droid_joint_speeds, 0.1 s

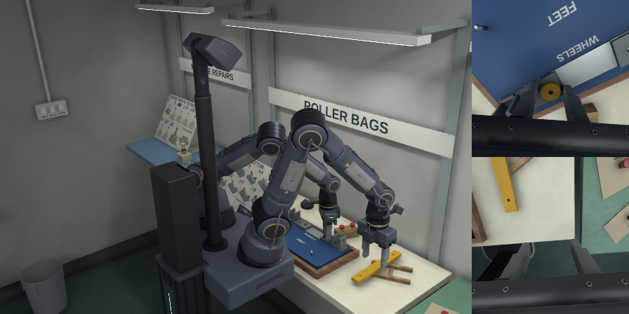R joints 28 6 -10 120 -21 44 -24, 293 -420 182, 0 0 -100, 0 -100 0, 58. L joints -66 75 -43 89 39 47 159, 412 -104 66, 0 0 -100, 56 83 0, 37. Torso joints 589. Base. Camera -690 -1156 1030, 51 77 -38, 82 -57 -6

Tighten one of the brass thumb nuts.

[0.00, 0.00, 0.00, 0.00, 0.00, 0.00, 0.00, 0.48, -0.02, 0.03, -0.05, 0.00, 0.06, 0.03, -0.04, 0.86, 0.000, 0.000, 0.000, 0.00]
